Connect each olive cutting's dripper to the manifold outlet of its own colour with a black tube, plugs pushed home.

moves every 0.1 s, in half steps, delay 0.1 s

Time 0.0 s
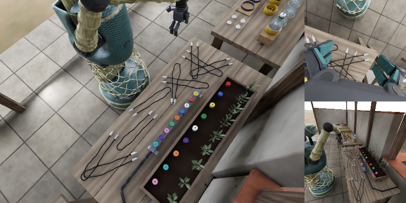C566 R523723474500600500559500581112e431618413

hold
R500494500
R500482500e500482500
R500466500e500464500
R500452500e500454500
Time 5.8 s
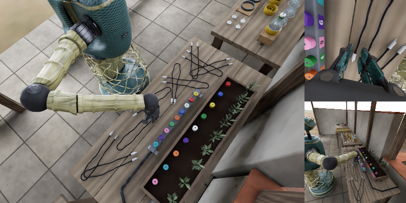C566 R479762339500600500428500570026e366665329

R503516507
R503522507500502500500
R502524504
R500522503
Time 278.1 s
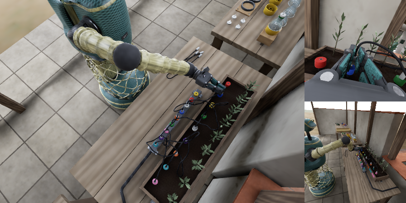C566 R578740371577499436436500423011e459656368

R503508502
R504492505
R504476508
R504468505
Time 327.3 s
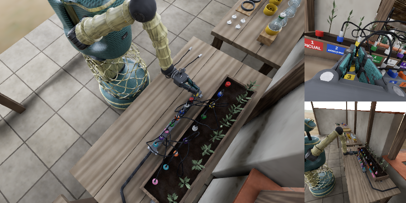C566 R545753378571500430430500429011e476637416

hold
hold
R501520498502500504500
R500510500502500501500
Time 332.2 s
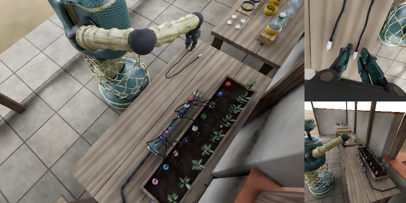C566 R546762470500600500423500564026e474655388

R496526502e505514496
R497528500e507514497
R499526502e507512500
R499522502
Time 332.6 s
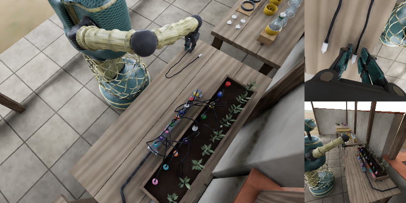C566 R546768470500600500423500564026e476658388

R500518500
hold
R500504500
hold
hold
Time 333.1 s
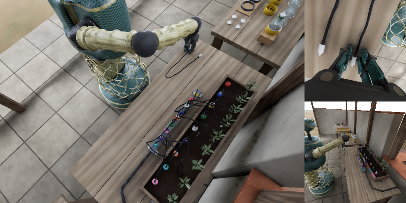C566 R546770470500600500423500564026e476659388

R500502500500500500490
R500502500500500500490
R500502500500500500490
hold
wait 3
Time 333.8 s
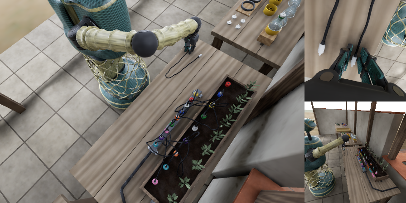C566 R546770470500600500423500564016e476659388

R500502500500500500484
hold
hold
hold
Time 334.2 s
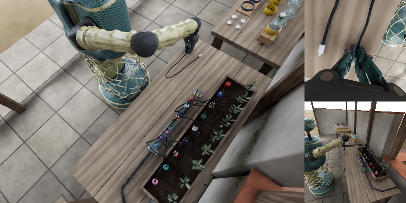C566 R546770470500600500423500564011e476659388

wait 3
R500488500
R502474497
R503450490e483480490
R500430480e473470483
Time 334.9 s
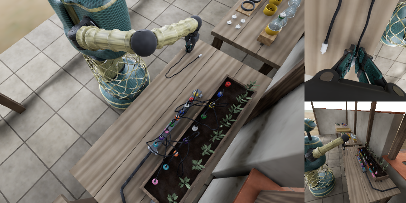C566 R546765469500600500423500564011e474656387

R493410458493500500500e460452481
R484400440484498501500e450436487
R475408425470494501500e448420507
R471426417457488499500e452412529
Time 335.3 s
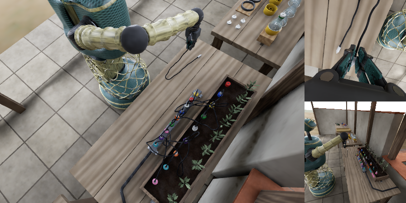C566 R543745457501599489422508562011e464643384

R469446416446484496500e460414545
R469458419442480495500e468418558
R471468420442478495500e475426563
R473476424441476497500e479438566
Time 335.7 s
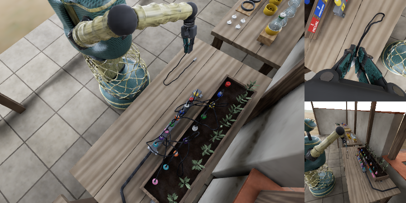C566 R536735439509587452415532542011e456626395

R475482428442474498500e485448568
R477486429441472500500e490454569
R477488429443470501500e497462566
R478492430443470504500e502470566
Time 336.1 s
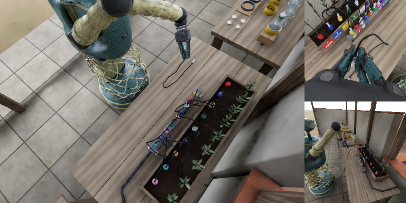C566 R531732423523560423410544508011e453616408

R481496430445468505500e506478563
R485500432444466506500e512488563
R485502432445466508500e518496557
R487506432449464510500e522502552
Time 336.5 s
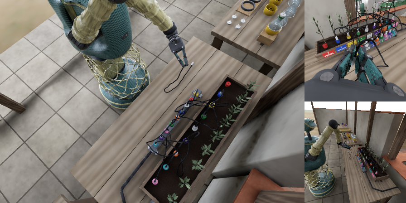C566 R528731408541528413411535469011e455613420

R491510427449464513500e529510545
R496516423451464514500e538522537
R507526414457466516500e538538488
R516534406463470513500e535550444
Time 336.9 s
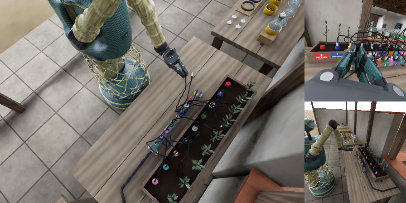C566 R528734392562503421422510439011e461617425

R525540407479482509500e530550441
R534540421e527546455
R536532442497498500500e522538466
R530526458e516530474
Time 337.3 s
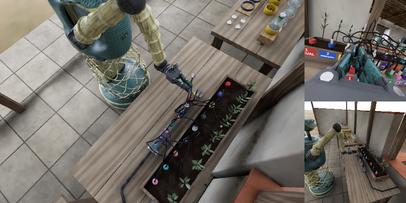C566 R534742374568497427427500432011e467627414

R523518472
R514510483
R507504493
R505502496
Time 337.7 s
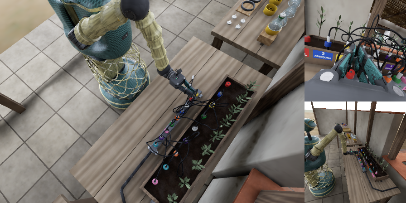C566 R538745370568498427427500432011e469630412

hold
hold
hold
R500500500
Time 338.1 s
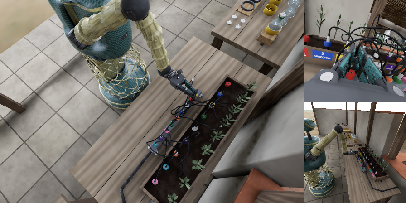C566 R538745370568498427427500432011e469630412

hold
hold
R498504499
R495508497
R496514495
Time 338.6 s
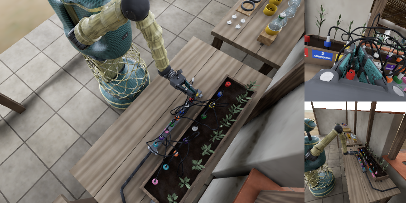C566 R538746369568498427427500432011e469631411

R496518495
R497518498
R498516499
R500514500
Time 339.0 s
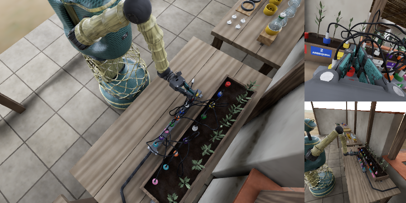C566 R537749369568498427427501432011e472634410

R500514500502500501500
R500516500503500502500e501508488
R500520500504500505500e502508487
R501528498505500506500
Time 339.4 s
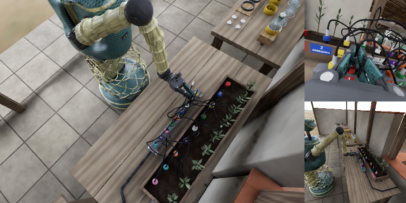C566 R537752368568498427427501432011e472636409

R501532498
R501532498505500506500
R501532498507500507500
R501534498
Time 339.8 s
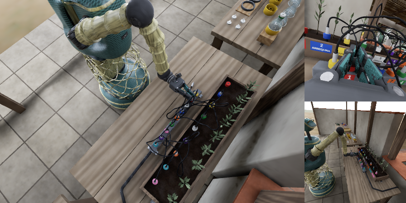C566 R538753368568499427427500432011e474637409

R501530498
R500518500505500503500
R499508502502500501500
R498500503500500500500
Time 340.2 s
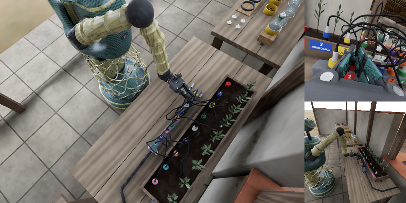C566 R538754368568499427427500432011e474637409

R498492503498500499500
R498490503
hold
hold
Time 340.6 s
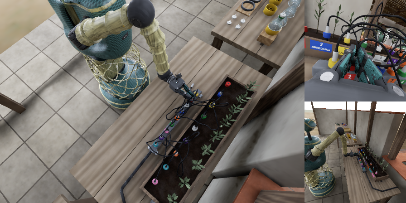C566 R538754368568499427427500432011e474637410

R498490503497500498515
hold
hold
hold
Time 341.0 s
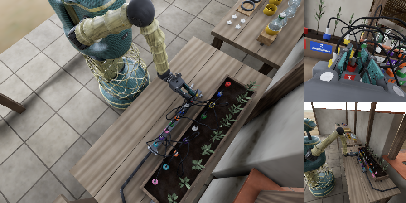C566 R537753369568498427427500432026e474636410

R498502503
R491500509e495498497
R480498520e496496499
R468498534e499492509
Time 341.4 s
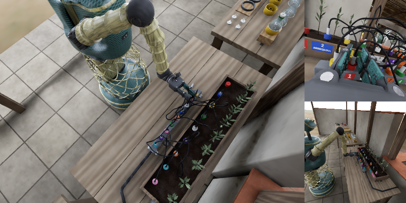C566 R535753371568498427427500432026e473636410

R458490551502504501500e495482521
R448474569504510501500e486468530
R454466561510526503500e473458520
R476472534521544505500e465460497
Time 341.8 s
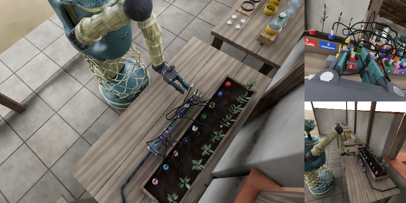C566 R525748383561502421421502439026e470630415

R492484514534554507500e457466471
R497488510543554506500e452472451
R499488512548552502500e449480434
R500490510551548497500e447490423
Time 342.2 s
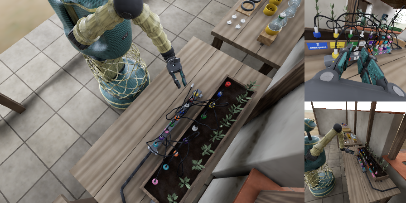C566 R524745386526529408403511476026e460624405

R503494507555546492500e448500418
R503494507554546487500
R504492508550544484500e452514419
R507492510548546481500e453522417
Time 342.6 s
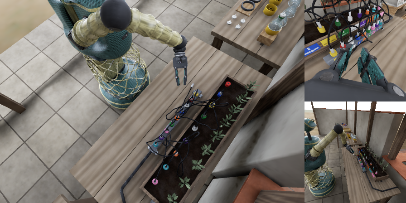C566 R524744388501562422403521516026e450625388

R509492509545550478500e461524428
R509492509541554480500e470524442
R511490513536556484500e482528453
R515488513533560492500e494532464
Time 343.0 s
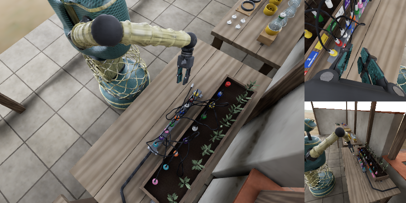C566 R526741391485584447422522558026e443630375

R520490514536558498500e500538463
R523490516544552500500e493546451
R529490518550534492500e475550435
R534492517551508477500e454552423
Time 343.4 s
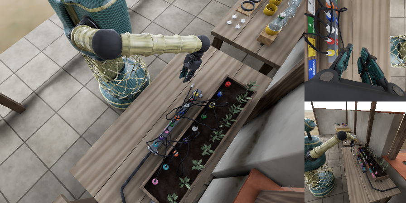C566 R531739394474595484448500586026e441639365

R539494518540482468500e451546431
R540494516522458466500e467534454
R540498514505446472500e483522476
R535500513496446478500e497512490
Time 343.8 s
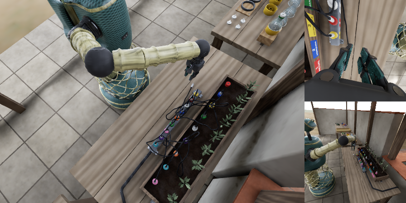C566 R539738398497600500428498569026e434647355

R529500508494456484500e501508496
R521500505495468489500e504506498
R514500505495478494500e504506498
R509498504496484495500e503502500
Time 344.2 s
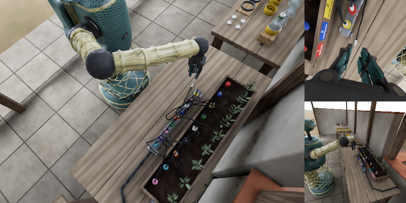C566 R544738399506600496413507548026e435648355

R505498503
R502498501498498499500
hold
hold
